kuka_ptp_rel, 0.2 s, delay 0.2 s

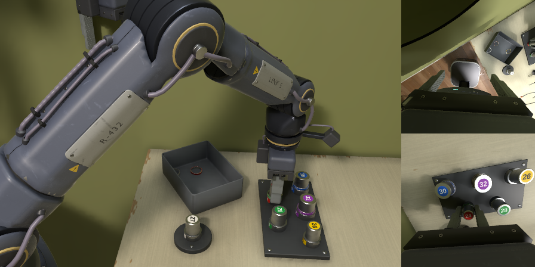R joints 10 43 -8 77 -17 56 53, 545 -359 36, 0 0 -100, -87 -50 0, 30. L joints -38 33 -1 72 -15 87 40, 446 -10 286, 0 0 -100, 0 -100 0, 110. Torso joints 469. Camera -46 -632 586, 66 52 -54, 62 -78 0

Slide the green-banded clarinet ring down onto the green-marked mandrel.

R: PTP_REL {A1 -0.13, A2 -0.24, A3 0.00, A4 -0.12, A5 0.04, A6 0.39, A7 -0.01}
R: GRIP(0.0)
